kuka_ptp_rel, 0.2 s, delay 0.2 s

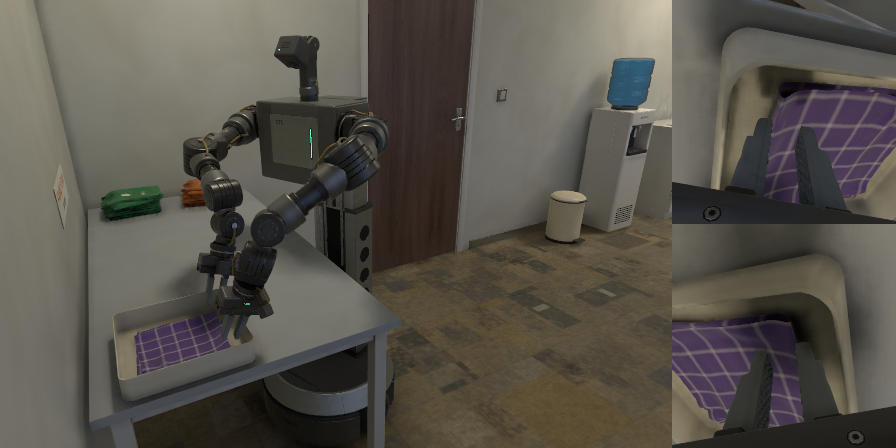R joints 83 -18 -106 57 -66 -19 99, 589 116 839, 38 5 -92, -85 42 -33, 20. L joints 93 33 -127 74 -34 16 -154, 659 275 838, 22 -32 -92, 88 -35 32, 20. Torso joints 733. Base. Camera 1192 1047 1454, -72 -60 -36, -63 78 -2

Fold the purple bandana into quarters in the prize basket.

R: PTP_REL {A1 1.84, A2 -0.04, A3 1.57, A4 1.86, A5 -2.51, A6 0.18, A7 1.81}
L: PTP_REL {A1 2.38, A2 1.21, A3 0.40, A4 2.58, A5 -1.59, A6 -0.31, A7 0.88}
